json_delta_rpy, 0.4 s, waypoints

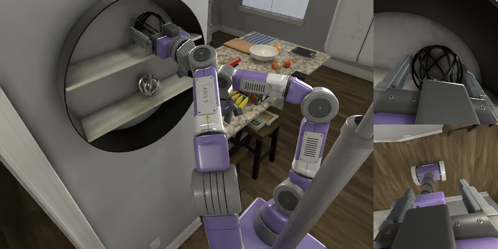R 384 -174 1375, 0 0 -100, 0 -100 0, 94. L 542 2 1766, 99 0 14, 0 -100 0, 94. Camera -29 392 2006, 54 -51 -67, -69 -72 -1

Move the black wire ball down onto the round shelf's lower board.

{"right": {"position": {"x": -0.2, "y": 0.1, "z": 0.1}}, "left": {"position": {"x": 0.5, "y": 0.1, "z": 0.2}, "grip": 0.90}}
